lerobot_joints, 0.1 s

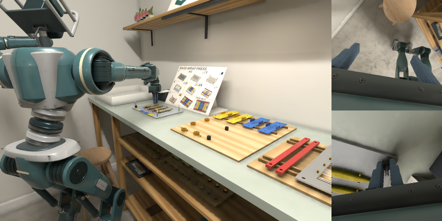R joints 85 18 -88 37 -93 86 -65, 640 -230 23, 0 0 -100, 99 -10 0, 14. L joints -12 116 27 111 118 -93 30, 365 370 236, 0 0 -100, 0 -100 0, 110. Torso joints 367. Base. Camera -576 -693 327, 92 29 -28, 29 -96 -3
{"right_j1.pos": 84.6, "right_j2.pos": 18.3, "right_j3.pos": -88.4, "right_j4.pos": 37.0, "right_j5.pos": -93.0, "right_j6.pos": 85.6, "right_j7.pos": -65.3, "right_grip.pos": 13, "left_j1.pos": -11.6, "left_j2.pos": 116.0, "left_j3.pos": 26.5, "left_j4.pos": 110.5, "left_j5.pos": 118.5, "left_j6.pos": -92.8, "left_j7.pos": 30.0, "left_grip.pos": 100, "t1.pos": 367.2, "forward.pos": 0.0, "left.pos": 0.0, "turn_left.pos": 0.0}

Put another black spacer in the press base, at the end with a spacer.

{"right_j1.pos": 84.6, "right_j2.pos": 18.5, "right_j3.pos": -88.5, "right_j4.pos": 37.6, "right_j5.pos": -93.0, "right_j6.pos": 85.7, "right_j7.pos": -64.9, "right_grip.pos": 26, "left_j1.pos": -11.6, "left_j2.pos": 115.9, "left_j3.pos": 26.5, "left_j4.pos": 110.5, "left_j5.pos": 118.5, "left_j6.pos": -92.8, "left_j7.pos": 30.0, "left_grip.pos": 100, "t1.pos": 367.2, "forward.pos": 0.0, "left.pos": 0.0, "turn_left.pos": 0.0}
